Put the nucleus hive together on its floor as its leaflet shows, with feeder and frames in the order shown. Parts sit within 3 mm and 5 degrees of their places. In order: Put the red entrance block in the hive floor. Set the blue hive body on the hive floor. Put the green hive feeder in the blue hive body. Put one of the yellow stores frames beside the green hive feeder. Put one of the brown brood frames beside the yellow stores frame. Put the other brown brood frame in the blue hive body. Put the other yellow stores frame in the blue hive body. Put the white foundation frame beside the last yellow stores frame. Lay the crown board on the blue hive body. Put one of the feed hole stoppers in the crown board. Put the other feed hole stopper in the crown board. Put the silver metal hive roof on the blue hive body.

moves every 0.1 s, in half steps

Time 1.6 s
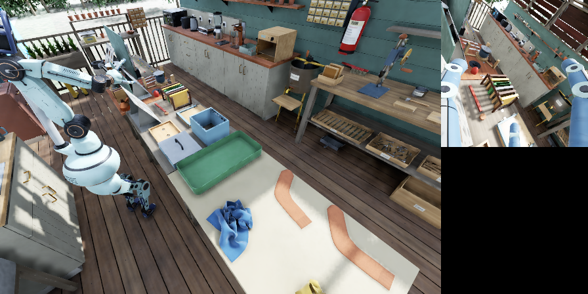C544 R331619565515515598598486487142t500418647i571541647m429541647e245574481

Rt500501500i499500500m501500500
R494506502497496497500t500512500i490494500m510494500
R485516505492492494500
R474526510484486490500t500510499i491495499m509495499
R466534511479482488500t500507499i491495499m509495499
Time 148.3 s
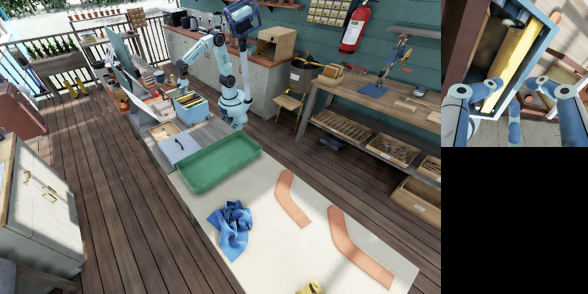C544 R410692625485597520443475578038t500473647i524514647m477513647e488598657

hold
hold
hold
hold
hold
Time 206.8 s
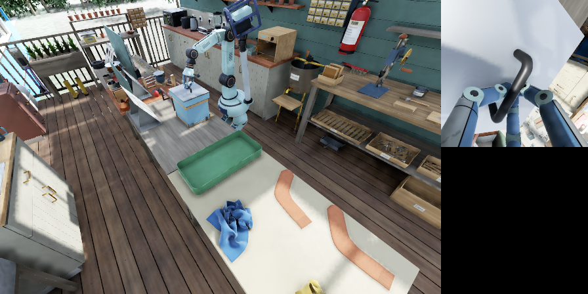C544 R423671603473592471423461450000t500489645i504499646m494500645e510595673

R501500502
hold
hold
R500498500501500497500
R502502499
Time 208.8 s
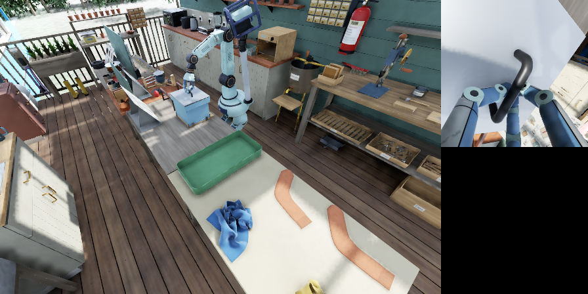C544 R423680603474592471422463449000t500489645i504499646m494500645e507595670

R500506500
R502506499
R503508501
R501508502
R501508502
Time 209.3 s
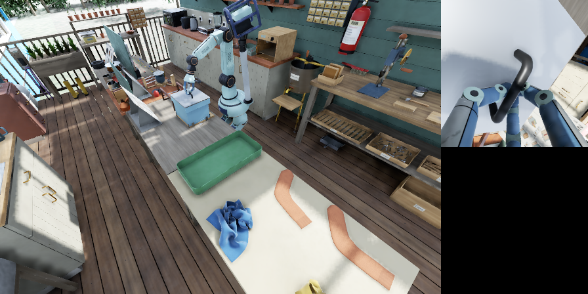C544 R423683603474592471422463449000t500489645i504499646m494500645e506595670

R501506502
R501506502
hold
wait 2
R501496502
hold
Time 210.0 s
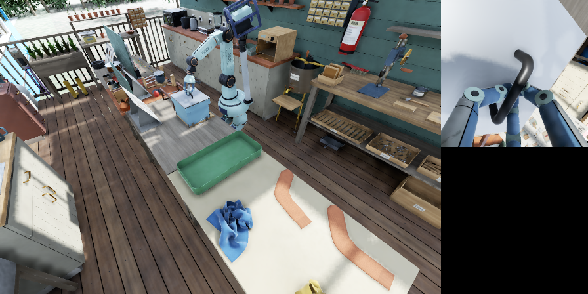C544 R423685604475592471422463449000t500490645i504499646m494500645e506595669

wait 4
Rm526488478
Rt500519488i472486475
R500500500t500518488i473486475m524488478
Rt500510492i484492484m515493486
Rt500493499i506504497m494505498
Rt500482502i522513501m480513502
Rt500481503i523514503m478513504
Rt500487502m484510503
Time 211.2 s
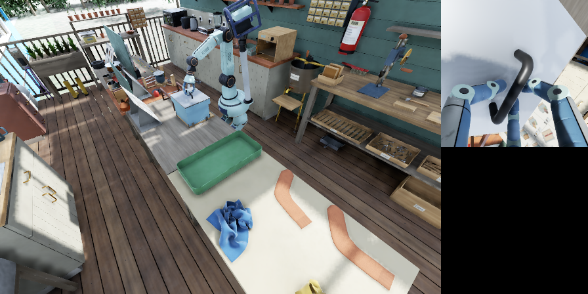C544 R423684604474592471422463449030t500475646i520509645m480510645e506595669

Rt500496501i507505501m494504501
hold
Rt500501500i499501500
Rt500501500m501500500
hold
Ri499500500
Rm501500500
hold
Ri499500500m501500500
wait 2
R506482506
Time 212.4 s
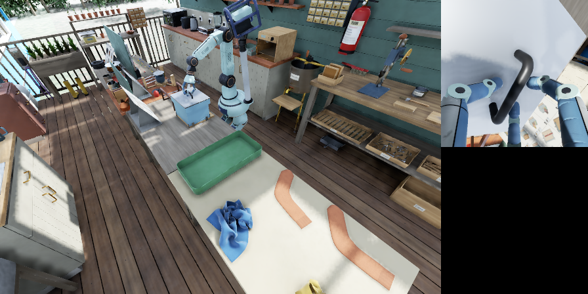C544 R423685604475592471422463449041t500472646i525514646m475514646e506595669

R512462513
R521450520
R529446524501500502500
R541438531501498504500
R552434538502498506500
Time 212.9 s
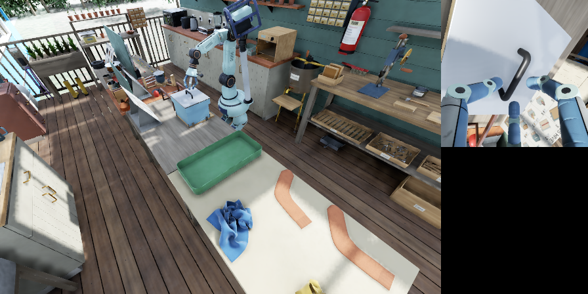C544 R430671609473592471423461449041t500472646i525514646m475514646e517596677

R557434541502500508500
R555438539502500508500
R544448532
R531462524503500503500
R516480512
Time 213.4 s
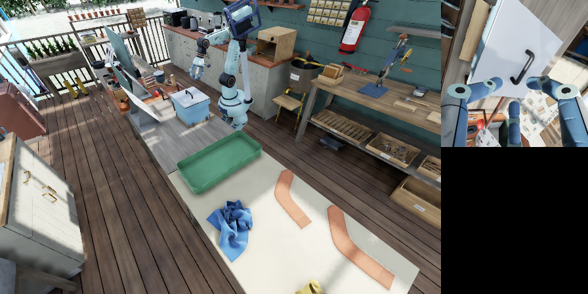C544 R442656618467590473426457448041t500472646i525514646m475514646e531600691

hold
hold
hold
hold
hold
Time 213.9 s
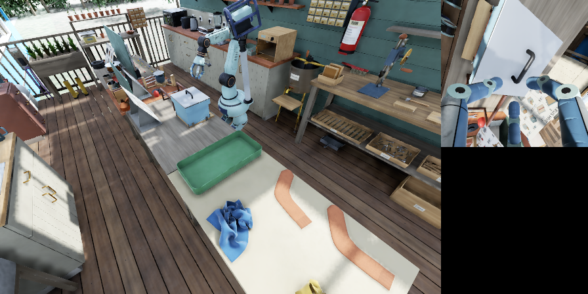C544 R443655619467591473426458448041t500472646i525514646m475514646e531601692

hold
hold
hold
hold
hold
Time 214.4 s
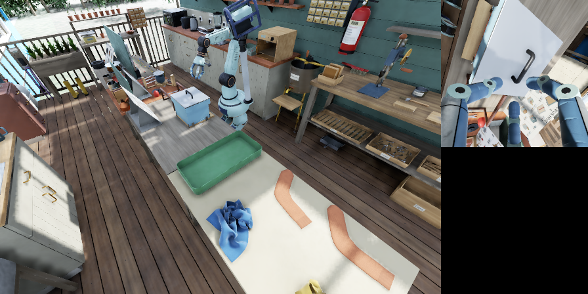C544 R443655619467591473426458448041t500472646i525514646m475514646e531601692

done
